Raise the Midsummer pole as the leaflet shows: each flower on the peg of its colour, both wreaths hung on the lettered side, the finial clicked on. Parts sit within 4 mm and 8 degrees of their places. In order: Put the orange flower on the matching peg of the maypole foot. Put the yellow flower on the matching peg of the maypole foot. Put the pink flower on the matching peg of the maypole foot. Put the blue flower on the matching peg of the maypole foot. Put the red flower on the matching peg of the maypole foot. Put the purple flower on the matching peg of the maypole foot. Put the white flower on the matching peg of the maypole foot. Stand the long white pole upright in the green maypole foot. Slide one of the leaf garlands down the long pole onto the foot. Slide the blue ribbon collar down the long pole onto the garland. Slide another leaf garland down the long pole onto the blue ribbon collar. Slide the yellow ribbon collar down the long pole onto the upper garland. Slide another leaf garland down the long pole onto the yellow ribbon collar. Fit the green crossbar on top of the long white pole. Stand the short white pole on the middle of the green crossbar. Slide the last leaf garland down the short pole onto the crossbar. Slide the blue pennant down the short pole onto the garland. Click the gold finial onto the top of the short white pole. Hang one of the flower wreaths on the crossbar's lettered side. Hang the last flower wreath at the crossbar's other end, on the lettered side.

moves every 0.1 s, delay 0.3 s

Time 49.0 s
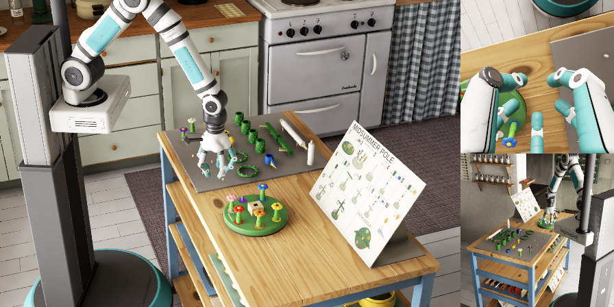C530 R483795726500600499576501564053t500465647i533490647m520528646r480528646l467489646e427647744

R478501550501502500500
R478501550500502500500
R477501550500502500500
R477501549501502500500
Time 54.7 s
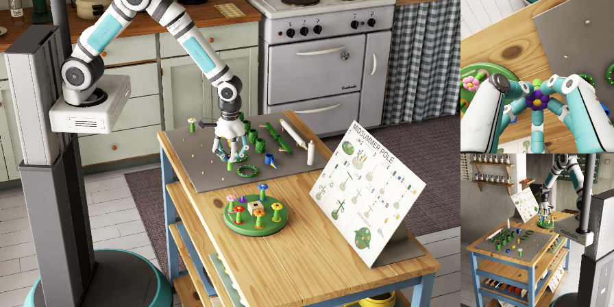C530 R500784721500600500585500553027t500479644i520493644m513518644r487518644l479493644e430650741

R509524481
R502521494
R499512500i474512481r515475481
hold
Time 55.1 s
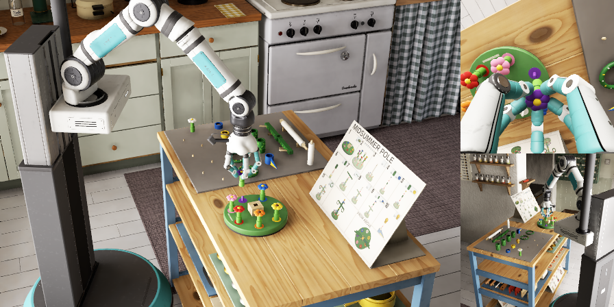C530 R507792706499600500585500553027t500479644i520493644m513518644r487518644l479493644e438660733

R499499500
hold
R499500500
R499503500
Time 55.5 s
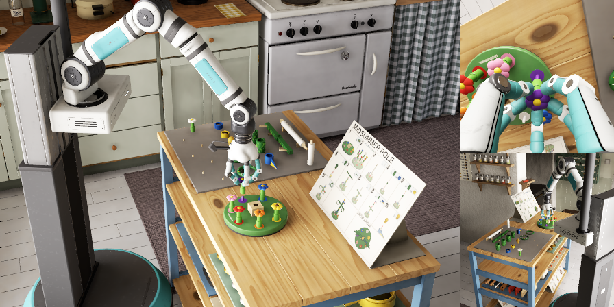C530 R507795705500600500585500553027t500479644i520493644m512518644r487518644l479493644e439661732

R499507500
R499509500
R499511500
R499512500
R499511500l526512481
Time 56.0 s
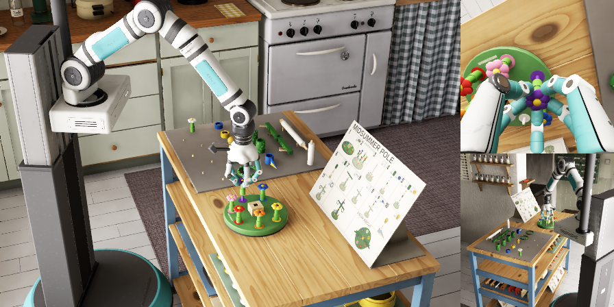C530 R507797705500600500585500553027t500479644i520493644m512518644r487518644l479493644e440663732

R499506500
hold
hold
hold
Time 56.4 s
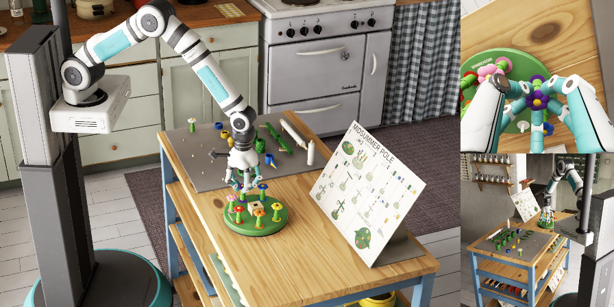C530 R507803705500600500585500553027t500479644i520493644m512518644r487518644l479493644e442666731

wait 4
Rt500509495i486506492m492486492r509486492l515507492
R499500500t500501500i499500500m500499500r500499500l501500500
Rt500499500i501500500m500501500r499500500l499500500
hold
Rt500500499i500500499m500500499r500500499l500500499
